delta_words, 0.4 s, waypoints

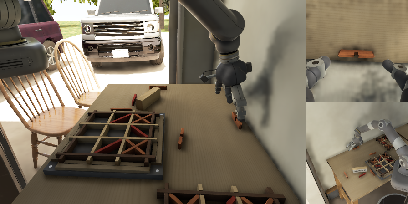R 289 326 611, 25 97 -1, 7 -1 100, 106, tips 0 -66 176, 30 125 157, 0 63 178, -30 122 159. Base. Camera 396, -1 44 90, 100 3 0

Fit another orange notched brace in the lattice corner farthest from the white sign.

R right 3 down 6 near 1 tipright 1 close 1t500501500i500500500m500500500r500503498 B500500500
